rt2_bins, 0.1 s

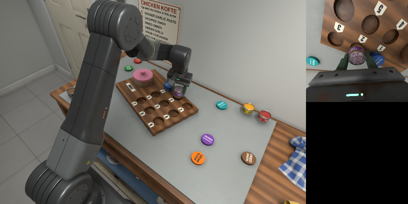R 697 30 89, 17 3 -98, -22 98 0, 49. Base. Camera 79 -293 701, 55 44 -71, 63 -78 0

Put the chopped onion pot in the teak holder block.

0 128 128 123 128 128 128 170 128 128 128
